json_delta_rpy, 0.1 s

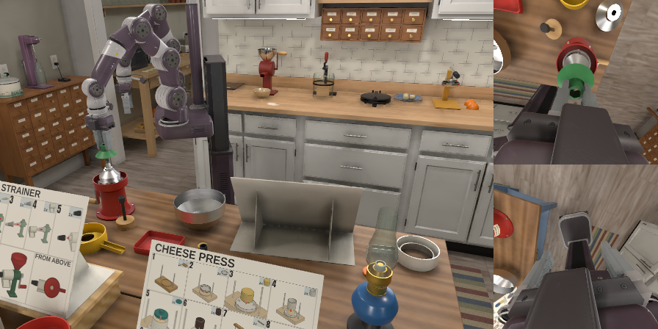R 283 -37 1105, 0 0 -100, 0 -100 0, 94. L 333 374 1069, -2 -1 -100, 87 -49 -1, 27. Base. Camera 17 1818 1588, -15 -90 -40, -99 17 -1

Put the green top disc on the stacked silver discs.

{"right": {"position": {"x": 0.0, "y": 0.3, "z": 0.0}}, "left": {"position": {"x": 0.4, "y": 0.7, "z": -7.7}, "grip": 0.00}}
